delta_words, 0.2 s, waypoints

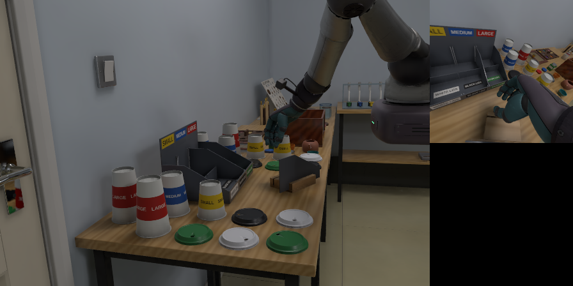R 170 284 1201, -30 94 -17, -43 3 90, 22, tips 15 28 124, 21 65 125, 4 65 125, -12 66 122, -28 68 109. Base. Camera 427, -1 22 97, 100 5 0

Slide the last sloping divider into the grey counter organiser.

R right 56 down 10 near 25 tipnear 1 ccw 11 tipleft 1 close 1t499499500i500500500m500500500l500499500 B500500500
